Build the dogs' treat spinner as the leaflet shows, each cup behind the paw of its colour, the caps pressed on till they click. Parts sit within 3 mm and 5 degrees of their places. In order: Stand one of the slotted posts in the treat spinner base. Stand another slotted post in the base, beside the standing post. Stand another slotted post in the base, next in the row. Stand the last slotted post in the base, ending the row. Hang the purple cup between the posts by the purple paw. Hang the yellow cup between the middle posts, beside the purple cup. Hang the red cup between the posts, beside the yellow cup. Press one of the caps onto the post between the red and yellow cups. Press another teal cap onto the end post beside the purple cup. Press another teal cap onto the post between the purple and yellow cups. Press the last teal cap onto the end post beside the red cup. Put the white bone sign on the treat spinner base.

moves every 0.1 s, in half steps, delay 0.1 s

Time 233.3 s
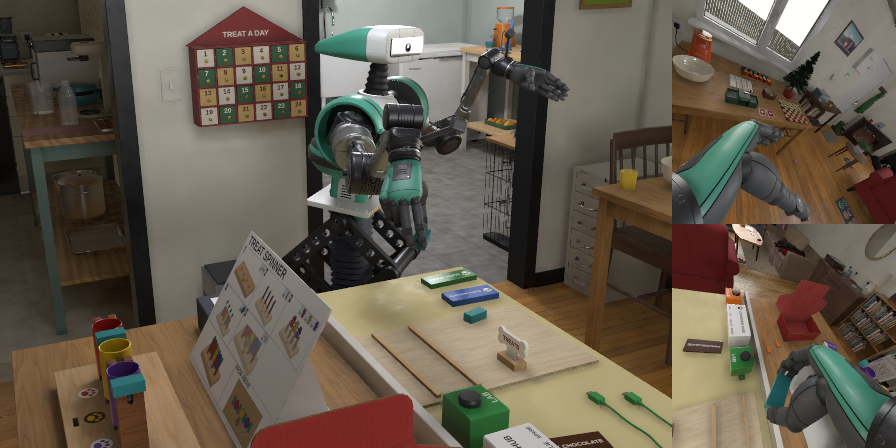C519 R537618576520598500471506405044t515512625i524572625m506571625r490542556l478542551e518617665 L658594821524538411405488470096t515512623i521394624m504394625r487393622l472396602e594643889

R496492480
hold
hold
R504500486
R504500486500502500500
B499499500
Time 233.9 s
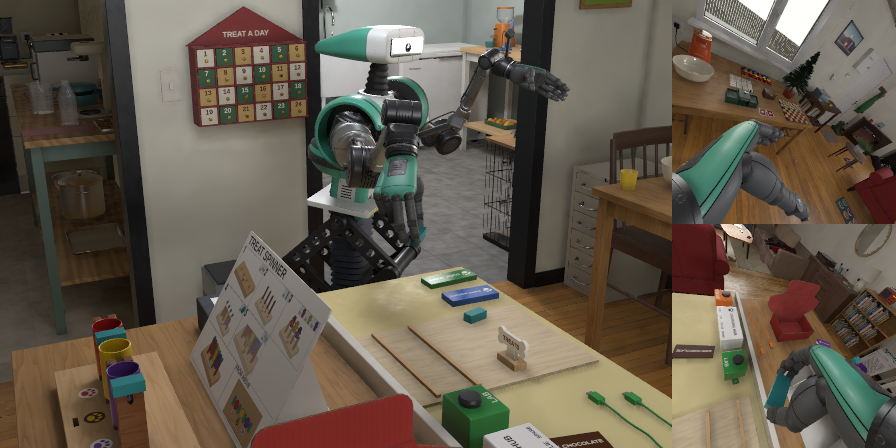C519 R535616575519598498467505406044t515512625i524572625m506571625r490542556l478542551e518614665 L658594821524538411405488470096t515512623i521394624m504394625r487393622l472396602e594643889

B496495498
B492490496
B487485495
B483481493
L496496490 B479476491
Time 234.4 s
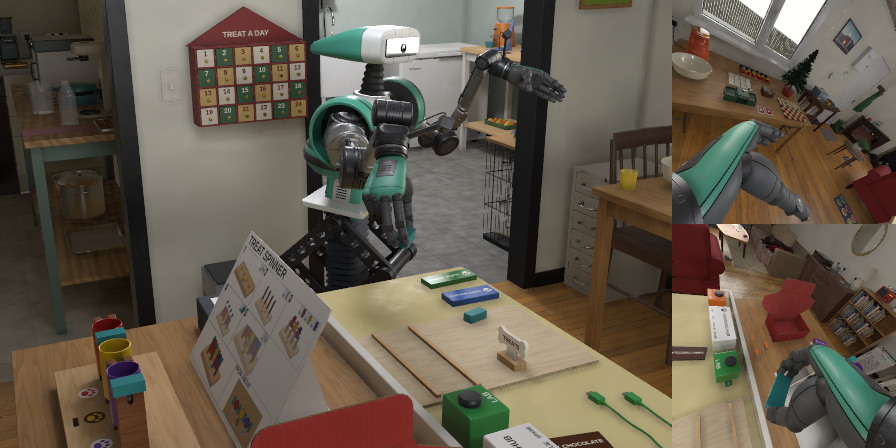C519 R528616572519598498465505406044t515512625i524572625m506571625r490542556l478542551e513614663 L654594817522538410405488471096t515512623i521394624m504394625r487393622l472396602e590643886

Rm500475489r500501500 B475472489
B472468489
B469465487
B467462486
B465461485
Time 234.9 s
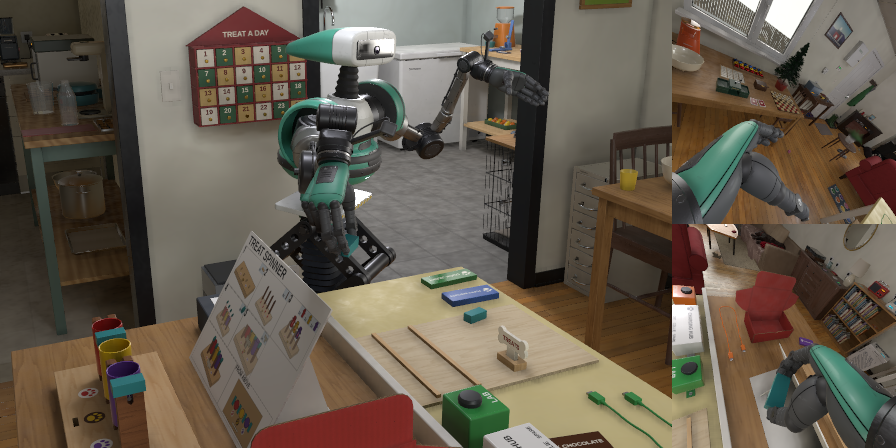C519 R500616562519598497461505408044t515512625i525571625m509571625r490543556l478542551e491614654 L636594802519538409404488475096t515512623i521394624m504394625r487393622l472396602e576643875

B464459485
B463458484
Rt506548484i496477493m496475489 B462458484
B463459485
B464460485
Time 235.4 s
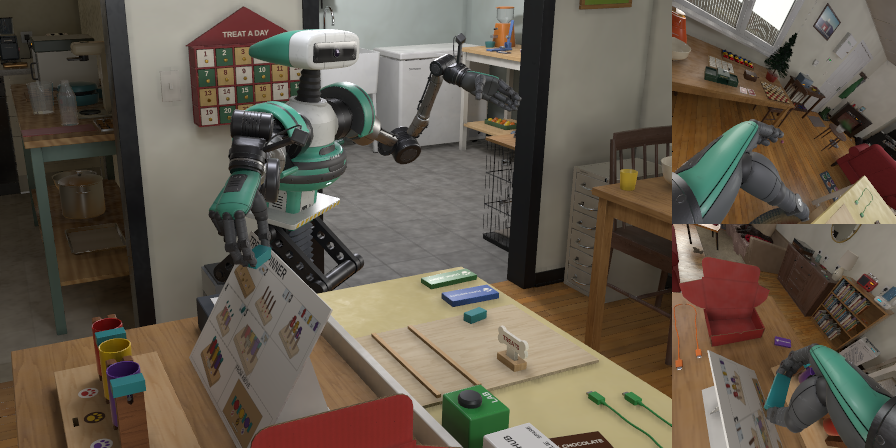C519 R462616551519598496456505410044t515512625i525571625m508571625r490543556l478542551e458614644 L611594783514538409403488480096t515512623i521394624m504394625r487393622l472396602e556643859

B466462486
B468464486
B471467488
B474470489
B478475491
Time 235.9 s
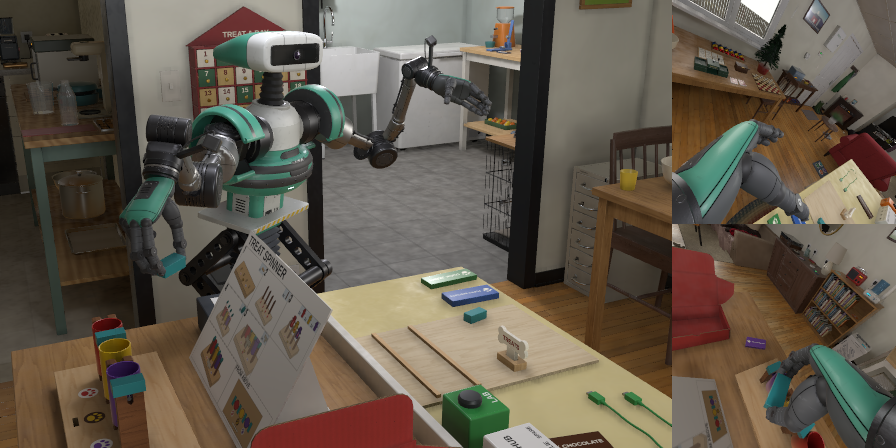C519 R428616543519598495452505413044t516512625i524571625m507571625r490543556l478542551e428614636 L587593768510538408402488485096t515512623i521394624m504394625r487393622l472396602e536643846

B482479492
B486484494
B491486493
B498489491
hold
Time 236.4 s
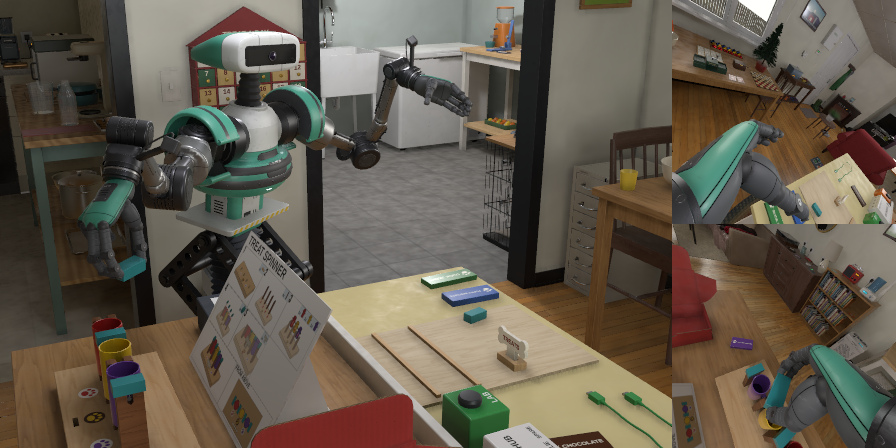C519 R414616542519598495451505413044t516512625i524571625m507571625r490543556l478542551e414614634 L575593766509538408402488485096t515512623i521394624m504394625r487393622l472396602e523643843

hold
hold
hold
hold
hold
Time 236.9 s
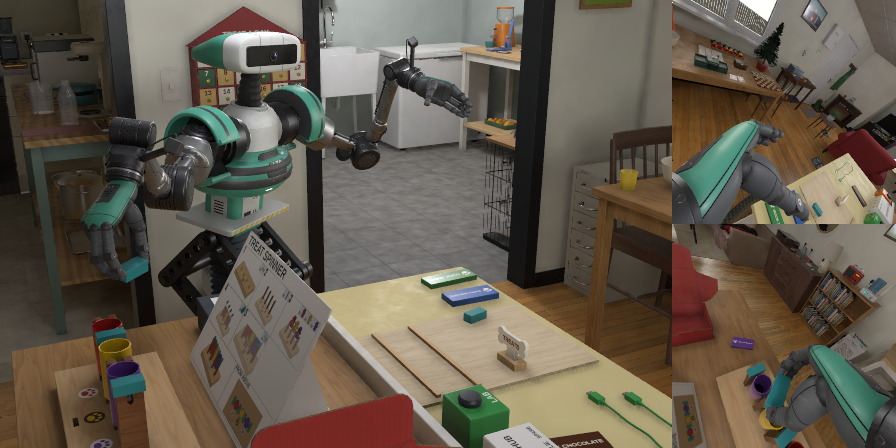C519 R416616542519598495452505413044t516512625i524571625m507571625r490543556l478542551e413614634 L576594766509538408402488485096t515512623i521394624m504394625r487393622l472396602e522643844

hold
hold
hold
hold
R491510489497508497500 L500500497 B500500501
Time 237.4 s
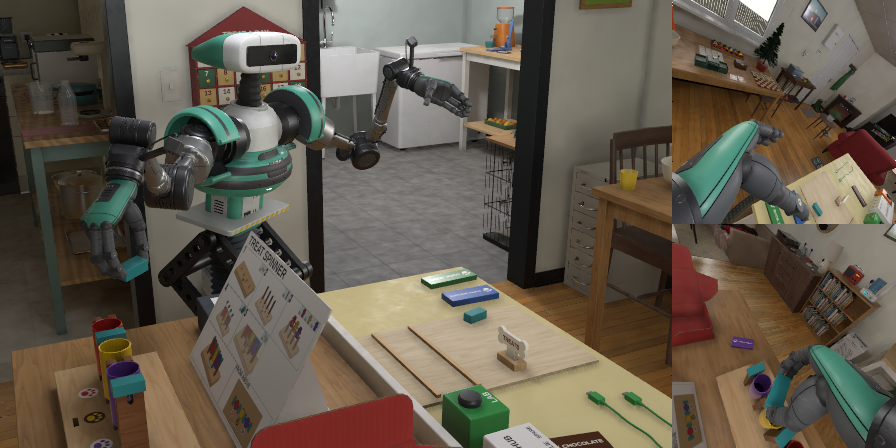C519 R415616542519598495451505413044t516512625i524571625m507571625r490543556l478542551e413614634 L575594766509538408402488485096t515512623i521394624m504394625r487393622l472396602e522643844

R487526485493518495500
R482534489488528492500
R477540486485532489500
R484556485487534491500
R482554492487536491500
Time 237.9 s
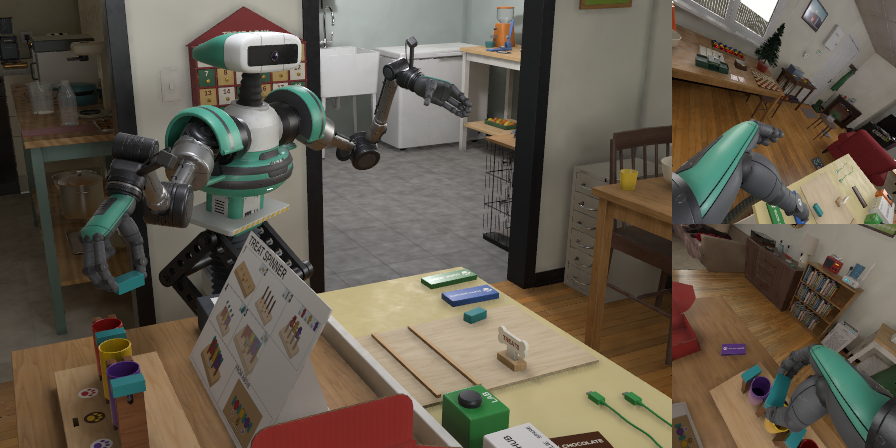C519 R412624541523596482436501423044t516512625i524571625m507571625r490543556l478542551e411624635 L576594767509538408402488485096t515512623i521394624m504394625r487393622l472396602e522643844

R482554497485536489500
R486558496484536490500
R491564492485536492500
R495566491488532492500
R496564493491526492500
